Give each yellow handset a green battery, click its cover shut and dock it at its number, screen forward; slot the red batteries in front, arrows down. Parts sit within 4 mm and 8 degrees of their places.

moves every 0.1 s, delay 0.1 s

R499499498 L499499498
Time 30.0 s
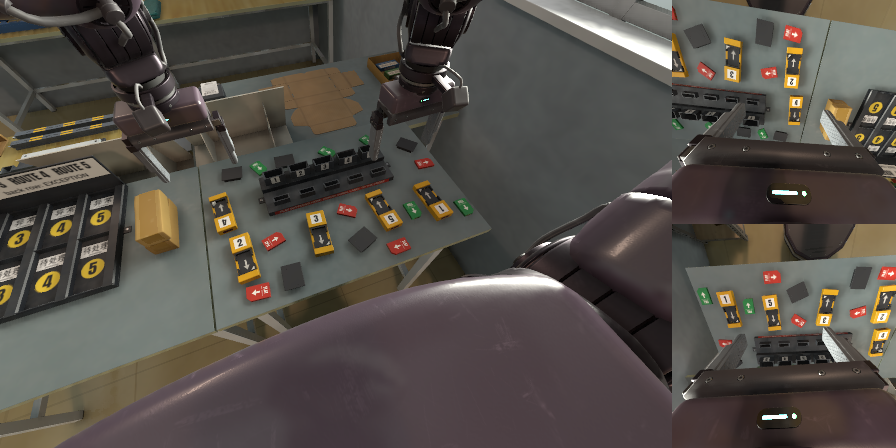C559 R530586342500600500408500462110e588500294 L436584325500600500408500462110e407503256 E477559

B503498505
B511492517
B521485533
L500502503 B530479548
B537475559
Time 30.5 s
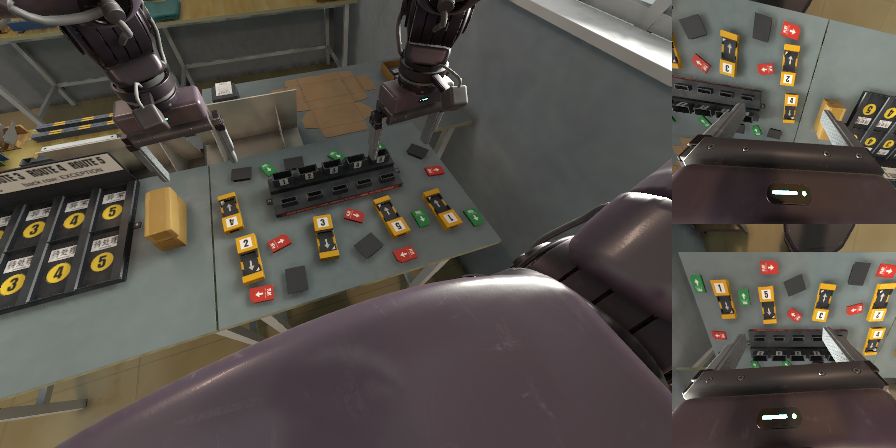C559 R530586343500600500408500462110e587500297 L435583327500600500408500461110e407503259 E477559

B541473565
B542472567
B540473563
R499497494 B534477555
L499498495 B526483542
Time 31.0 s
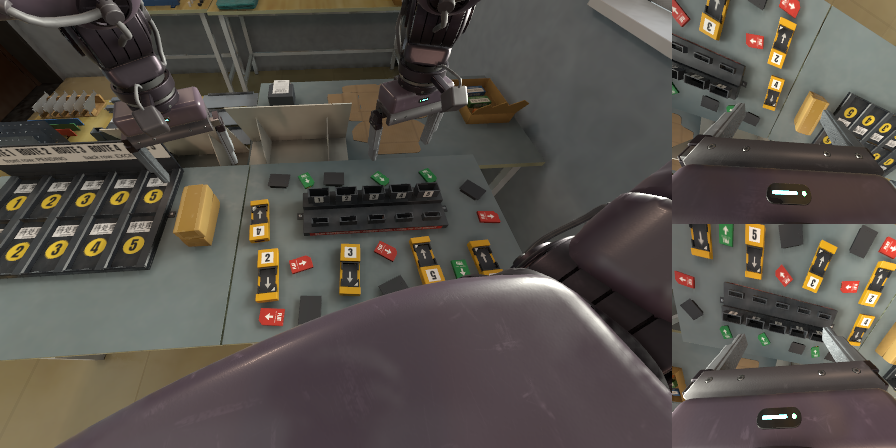C560 R530586341500600499408500462110e587500293 L435584325500600500408500462110e406503254 E477559

B517489528
hold
hold
hold
hold
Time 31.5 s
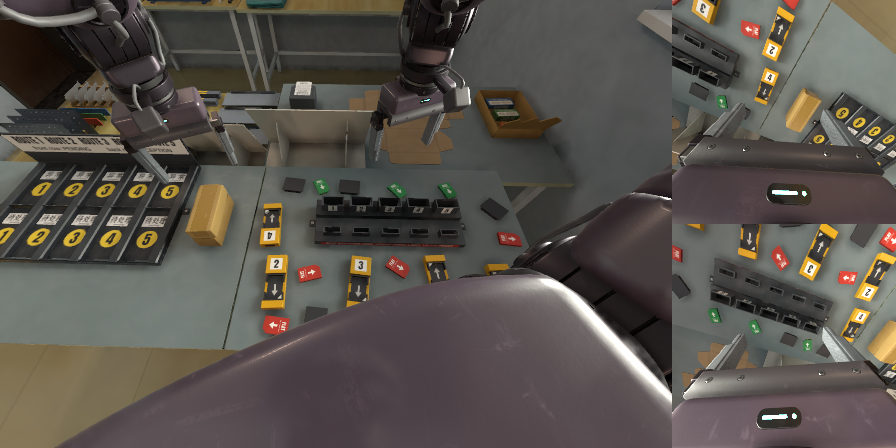C559 R530586341500600500408500462110e588500294 L436583325500600500408500462110e406503256 E477559

hold
hold
hold
hold
hold
